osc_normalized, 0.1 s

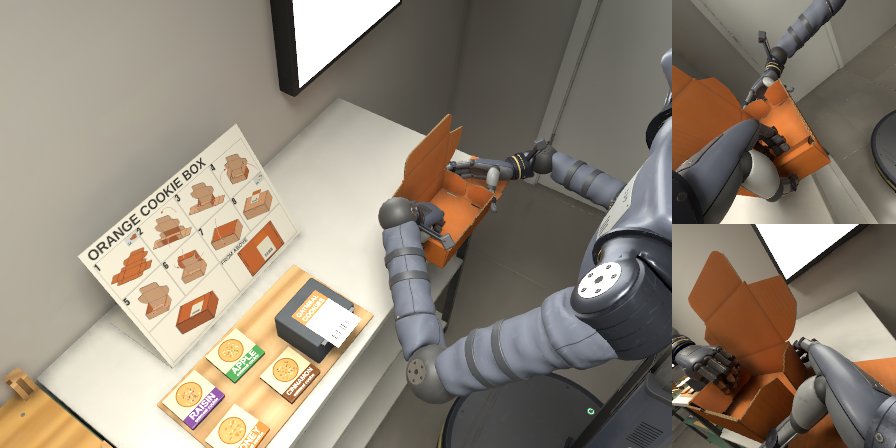R 427 -218 880, 11 95 -29, 99 -7 14, 96, tips 15 -30 112, 21 124 112, 4 123 114, -12 118 114, -27 117 93. L 436 -37 891, -1 -6 -100, 8 99 -6, 36, tips 15 -22 124, 21 -72 125, 4 -75 125, -12 -71 122, -28 -73 109. Base. Camera 156 757 1962, 35 -53 -78, -85 -53 -2

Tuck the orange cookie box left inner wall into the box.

[0.003, 0.001, 0.001, -0.004, -0.003, -0.007, -1.00, -0.001, 0.009, 0.003, 0.000, -0.009, 0.006, 0.000, 0.000, 0.000, 0.000, 0.000, 0.000, 0.000, 0.000, 0.000, 0.000, 0.006, -0.018, 0.031, -0.002, 0.004, 0.61, -0.001, -0.009, -0.004, 0.000, 0.015, -0.003, 0.000, 0.000, 0.000, 0.002, 0.006, 0.000, 0.000, 0.000, 0.000, 0.000, 0.000, 0.000]
